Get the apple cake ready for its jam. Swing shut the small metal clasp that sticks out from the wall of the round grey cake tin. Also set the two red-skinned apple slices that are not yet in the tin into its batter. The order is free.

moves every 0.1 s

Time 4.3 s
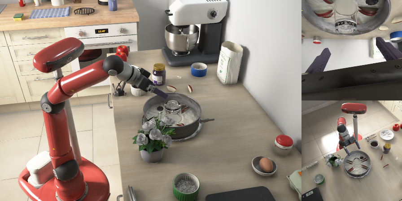C535 R506659496575563521461516591110e392672497

hold
hold
hold
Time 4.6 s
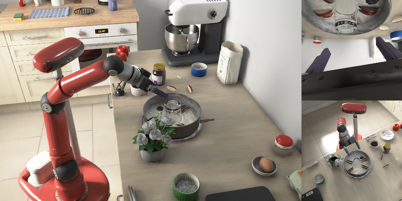C535 R506659496575563521461516591110e392672497

hold
R498499499
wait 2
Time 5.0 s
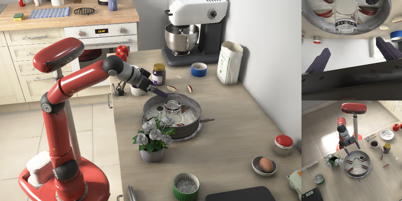C535 R506659496575563521461516591110e392672497

hold
R510503499502502500500
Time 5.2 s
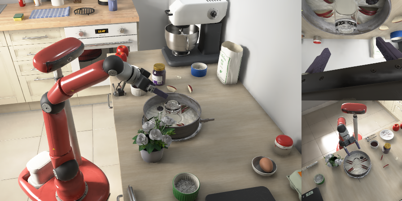C535 R506659496575563521461516591110e392672497

R523507500505504501500
R538511499508505502500
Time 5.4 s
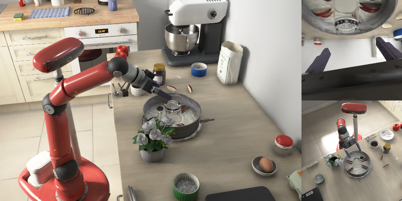C535 R512661496575563521464512593110e395672494

R546513499510506502500
R551514500511506502500
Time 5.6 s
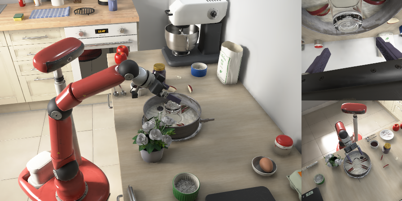C535 R520663496575563522467506594110e402673487

R551513501511506502500
R545512501511506501500
